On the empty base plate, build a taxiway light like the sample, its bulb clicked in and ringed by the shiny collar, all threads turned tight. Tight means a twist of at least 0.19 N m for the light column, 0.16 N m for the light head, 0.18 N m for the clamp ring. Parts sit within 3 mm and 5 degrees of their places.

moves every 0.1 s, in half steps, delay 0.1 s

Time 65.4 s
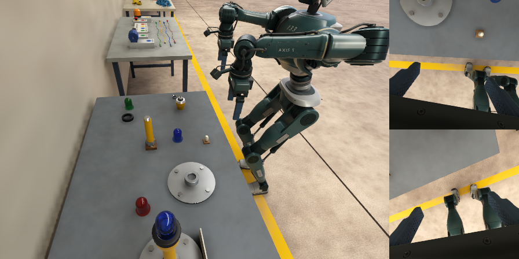C541 R539604492500600499498501600110e551561566 L540605400500600500498500600110e612541380

hold
R500506500 L500506500
R500520500e500518500 L500518500e500518500
R500532500e500534500 L500532500e500534500
R500534500e500538500 L500536500e500540500
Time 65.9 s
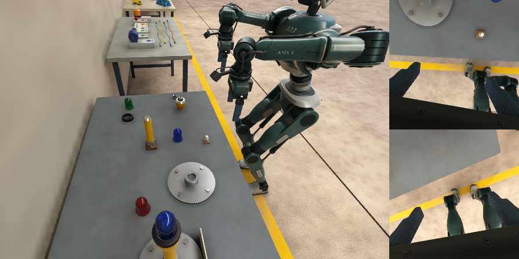C541 R539607492500600499498501600110e551562566 L540608400500600500498500600110e612542380

R500524500e500526500 L500524500e500528500
L500510500
hold
hold
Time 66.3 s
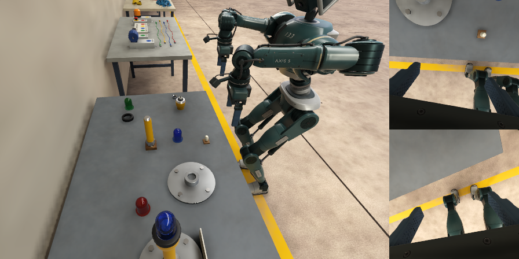C541 R539611492500600499498501600110e551568566 L540612400500600500498500600110e612548380

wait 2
B501501501
B505504507
B513510518
R498502498 B522516530
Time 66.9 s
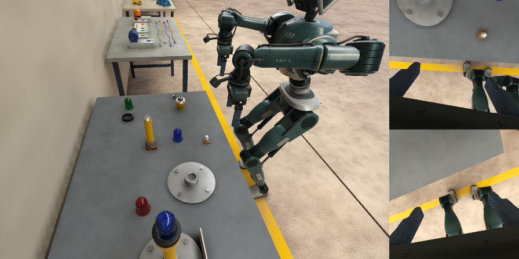C541 R538611491500600499497501600110e549568565 L540612399500600500498500600110e612548380

B529522541
B535528549
B540532557
B544535562
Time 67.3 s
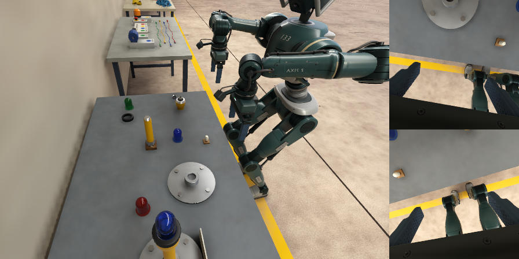C541 R529611470500600499486501599110e532568544 L542612379500600500486500599110e616548368

B546538566
B547539568
B546539568
B545537565
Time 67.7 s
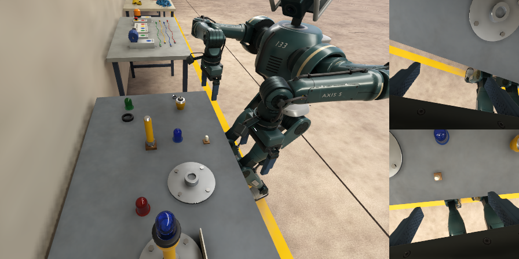C541 R520611431500600499467501594110e508568505 L550612344500600500467500594110e625548348

B542534561
B538530555
B532526546
B526521537
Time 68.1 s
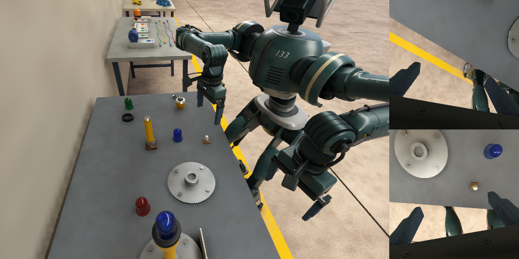C541 R519612394501600500450501586110e493568465 L564612314500600501450500587110e637548332

B519515527
B511508515
hold
hold
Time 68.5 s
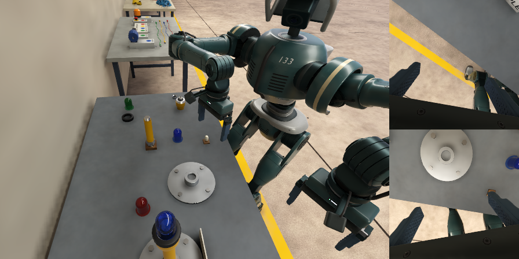C541 R521612376500600500442500582110e489568445 L573613301500600501443499582110e644548325

hold
hold
hold
hold
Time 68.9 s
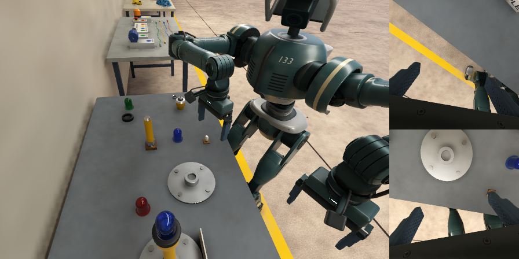C541 R521611377500600499443501582110e489568445 L573612301500600500443500582110e643548325

R484502510500502500460
R466506520502506500460
R442510533502518500460
R422512543500534500460
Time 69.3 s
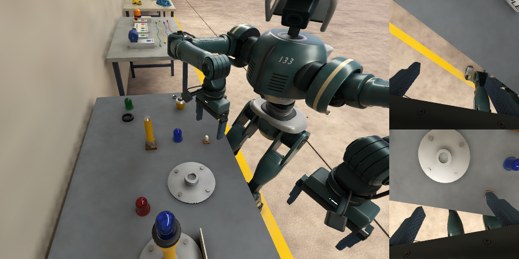C541 R517612379500600500444500583100e488568448 L573612301500600500443500582110e643548325

R403514555500550502463
R393516561500558502500
R387518563500562500500
R387518565500564500500
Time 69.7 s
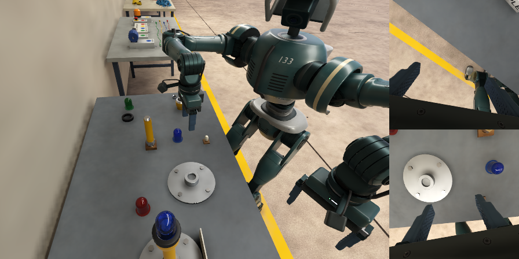C541 R497615390500600500475500597068e481570463 L573612301500600500443500582110e643548325

R387516565502564500500
R389516563502562500500
R397516557500552500500
R412514549500542502500
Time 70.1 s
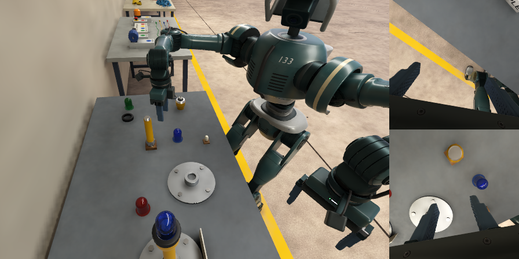C541 R473618404501600500522500598054e477573479 L573612301500600500443500582110e643548325

R436510537500526502500
R458506524500510502500
R478502512
R492500504500500500500
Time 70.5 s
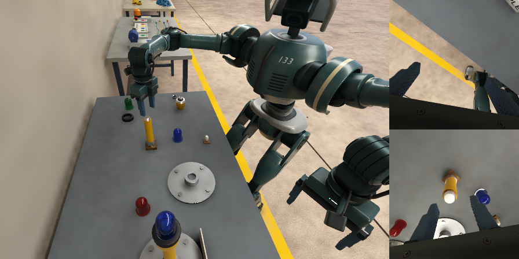C541 R458621412500600500542500591054e477574485 L573612301500600500443500582110e643548325

R500500500
hold
hold
hold
R502514494
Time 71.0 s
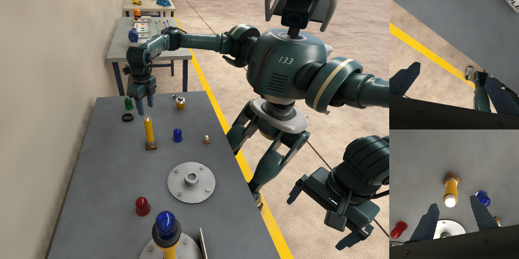C541 R457621413500600500542500591054e477575486 L573612301500600500443500582110e643548325

R504530488
R504550488
R502564490
R502568494
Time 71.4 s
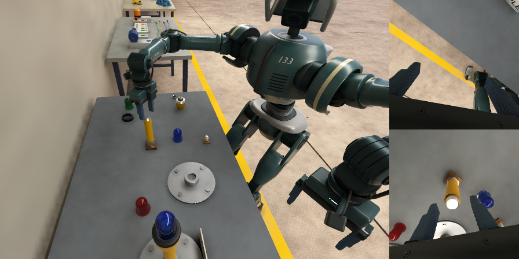C541 R458627411500600500542500591054e477577484 L573612301500600500443500582110e643548325

R500560496
R500544498
R500528500
R502512500
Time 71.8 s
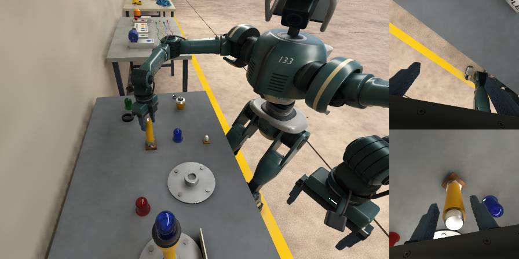C541 R458640410500600500542500591054e477583483 L573612301500600500443500582110e643548325

R502504500
hold
R500500500500500500470
hold
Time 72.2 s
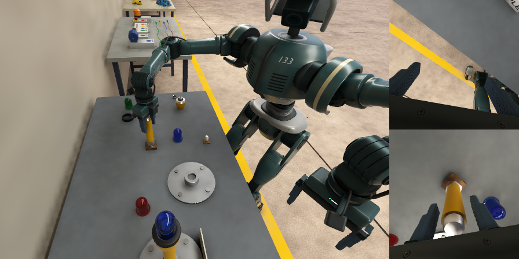C541 R458641410500600500542500591054e477584483 L573612301500600500443500582110e643548325

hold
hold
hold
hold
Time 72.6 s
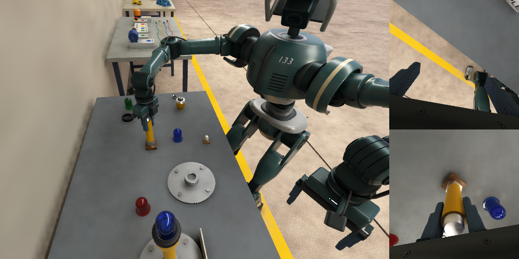C541 R458641410500600499542500591031e477584483 L573612301500600500443500582110e643548325

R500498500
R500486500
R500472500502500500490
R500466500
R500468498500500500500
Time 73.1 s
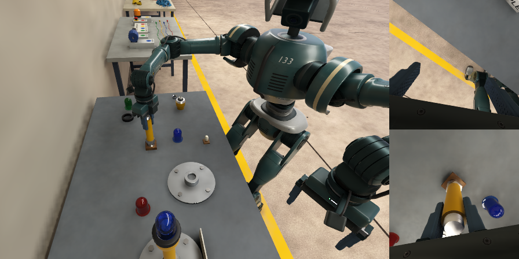C541 R458639410500600500542500591031e477582483 L573612301500600500443500582110e643548325

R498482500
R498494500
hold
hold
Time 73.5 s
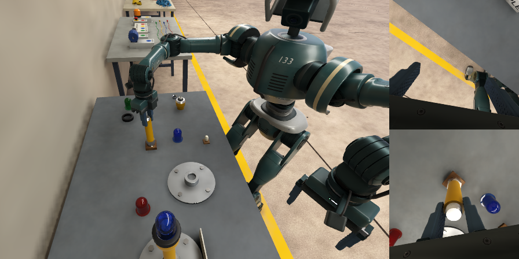C541 R458634410500600500542500591030e477581483 L573612301500600500443500582110e643548325

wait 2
R508484492500496500500e500484496
R518470480500486500500
R540464458500458500500
R561470437498428500500
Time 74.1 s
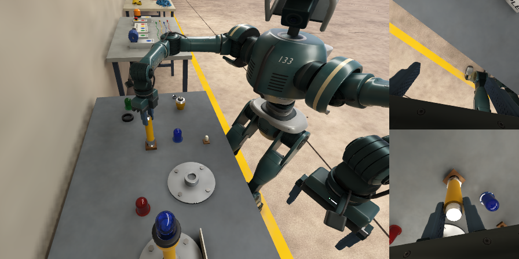C541 R460632408500600501538499592030e477578481 L573612301500600500443500582110e643548325

R573478425500408500500
R577484421500398498500
R577486419500394498500
R577488421500392498500
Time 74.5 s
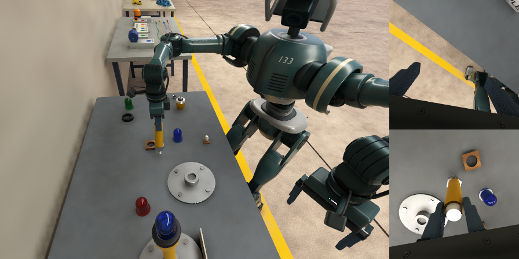C541 R474627393500600500476500597030e479576468 L573612301500600500443500582110e643548325

R579488419500392500500
R579488419498394500500
R577484421498400500500
R571484427500412500500
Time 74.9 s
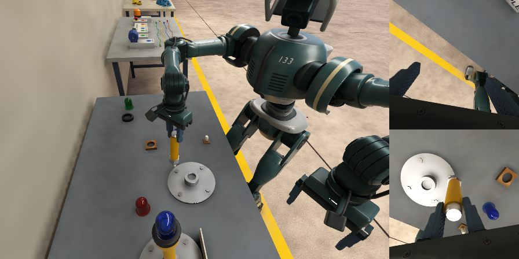C541 R491624375500600500413500550030e486575450 L573612301500600500443500582110e643548325

R557486443500442500500
R538488460500472500500
R518492480
R506498494500498500500
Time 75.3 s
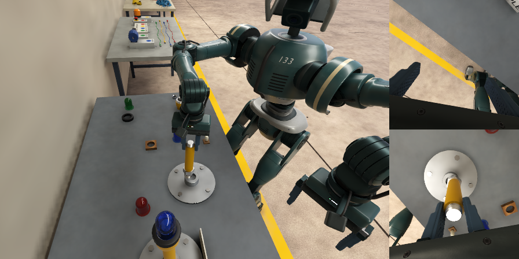C541 R503621363500600500400500507030e494573437 L573612301500600500443500582110e643548325

hold
hold
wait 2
R498498502
hold
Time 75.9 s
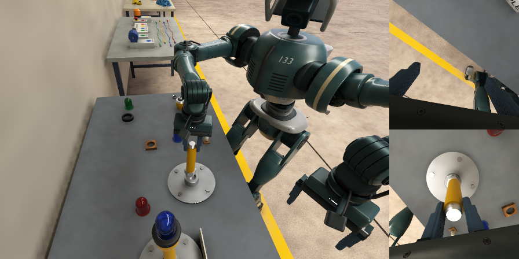C541 R504621362500600500400500506030e495573436 L573612301500600500443500582110e643548325

hold
hold
R506510508
R512522516
R508524512500498500500
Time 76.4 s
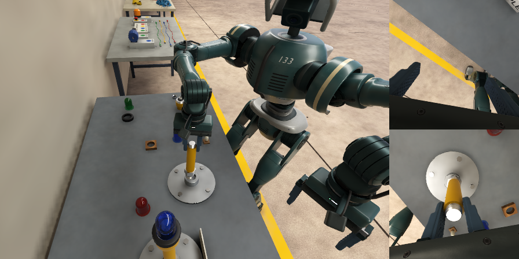C541 R504622363500600500400500506030e494573437 L573612301500600500443500582110e643548325

R504520504
R502518500500498498500
R500516500500506500500
R500516500500548500500
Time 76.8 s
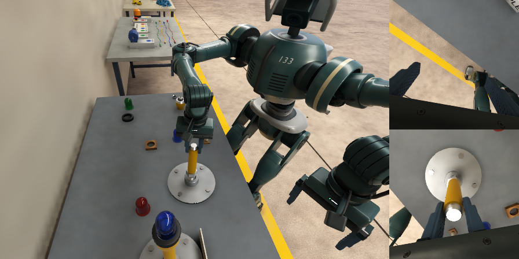C541 R506626364500600500400500505030e493575438 L573612301500600500443500582110e643548325

R500516500500594500500
R500516500500618500500
R498516498500622502500
R498516498500622502500
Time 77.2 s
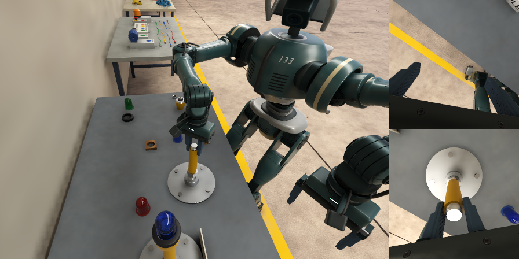C541 R506627364500600500425500566030e493576438 L573612301500600500443500582110e643548325

R502504500500622500500
R500504500500622500500
R500504500500622502500
R500504500500622502500
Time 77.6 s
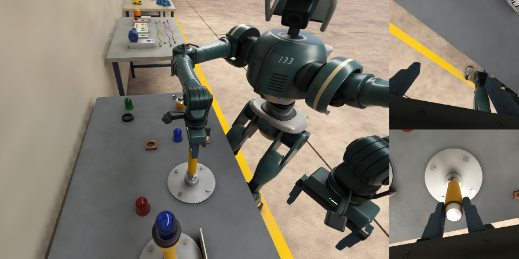C541 R506628364500600500494500600030e493576438 L573612301500600500443500582110e643548325

R500504500500622502500
R500504500500622502500
R500504502500622502500
R500504502500622502500
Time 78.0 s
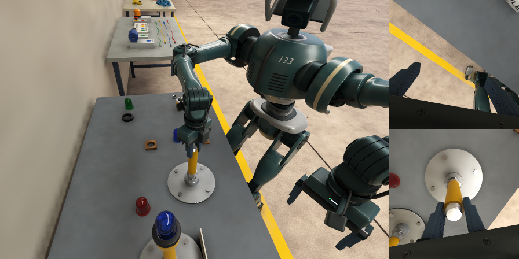C541 R506628363501600500575500566030e494576438 L573612301500600500443500582110e643548325

R500504502500622502500
R500504502500622502500
R500504502502622502500
R500504504502622502500
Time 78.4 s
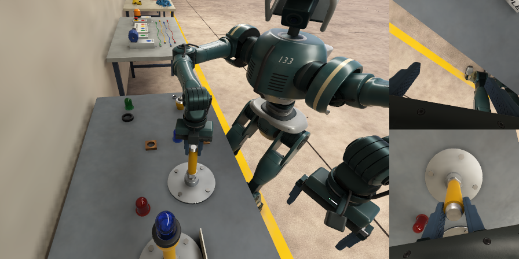C541 R505628363501600499598499483030e493576438 L573612301500600500443500582110e643548325

R500504504502622502500
R500504504502622502500
R500504504502622502500
R500504504502622502500
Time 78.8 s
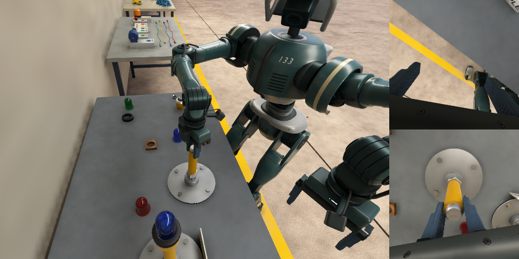C541 R505628363501600499547499412030e493576439 L573612301500600500443500582110e643548325

R502504504502622502500
R502504504502622502500
R502504504502622502500
R502504504502620500500
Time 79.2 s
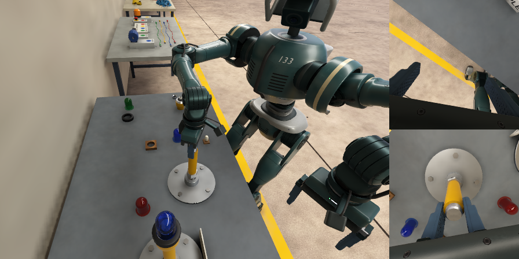C541 R505628364500600499460499408030e493576439 L573612301500600500443500582110e643548325

R502504502502612500500
R502504502502572500500
R502504502502528500500
hold
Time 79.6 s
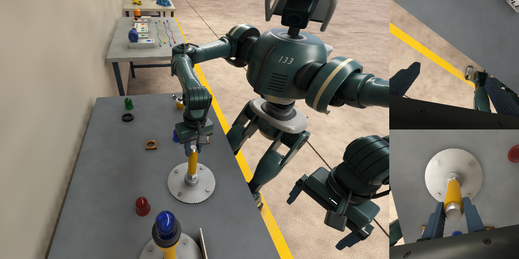C541 R505628364500600499409500459030e493576439 L573612301500600500443500582110e643548325

hold
R500504502502500500513
hold
hold
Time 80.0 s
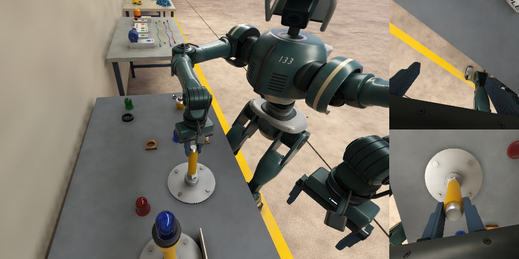C541 R505628364500600499408500462038e493577439 L573612301500600500443500582110e643548325

hold
R502504500500492500500
R500522500500450500500
R500540500502404500500
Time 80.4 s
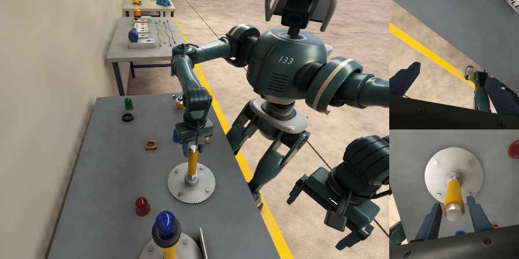C541 R505629364500600500408500460043e493577439 L573612301500600500443500582110e643548325

R500532500502384500500
R500510500500380498500
R500500500500378498500
R500500500500378500500
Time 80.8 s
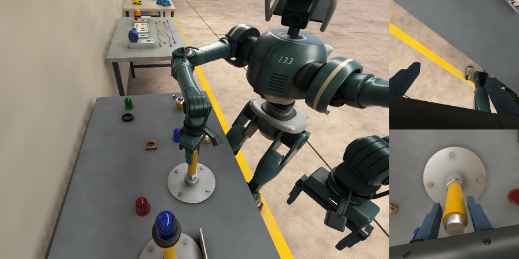C541 R505634364500600500464500407043e493579439 L573612301500600500443500582110e643548325

R500500500500378500500
R500500500500378498500
R500500500500380498500
R500500500500380500500
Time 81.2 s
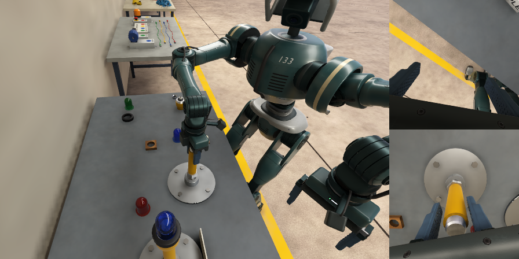C541 R505634364500600500551500414043e493579439 L573612301500600500443500582110e643548325

R500500500500380500500
R500500500500378500500
R500500500500378500500
R500500500500380500500
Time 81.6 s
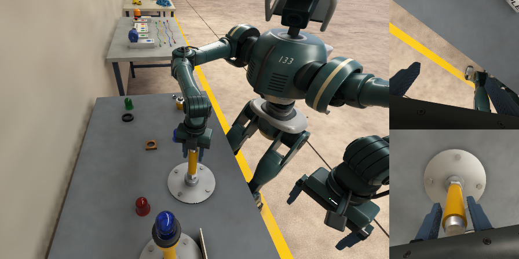C541 R506634364500600500599500486043e493579439 L573612301500600500443500582110e643548325

R498500500502380498500
R498500500502378498500
R500500500500378498500
R502500500500378500500
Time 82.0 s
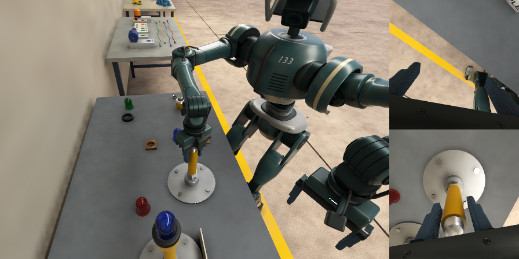C541 R505634364500600500573500569043e493579439 L573612301500600500443500582110e643548325

R500500500500380500500
R500500498500380498500
R500500500500378498500
R502500500500378500500
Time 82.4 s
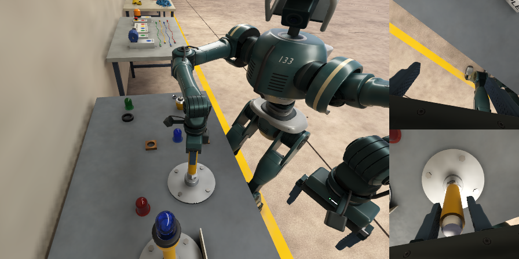C541 R505634364500600500491500600043e493579439 L573612301500600500443500582110e643548325

R500500500502380500500
R500500500502380500500
R500500500500378498500
R500500500500386498480
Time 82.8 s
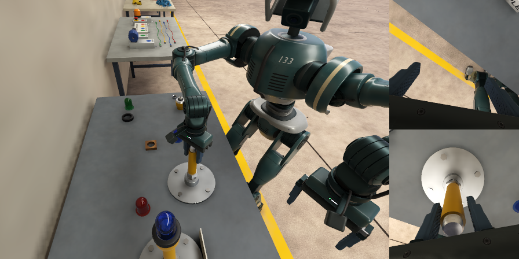C541 R505635364500600500411500545043e493579439 L573612301500600500443500582110e643548325

R500500500500430500500
R500500500500474500500
hold
R500500500500508500500
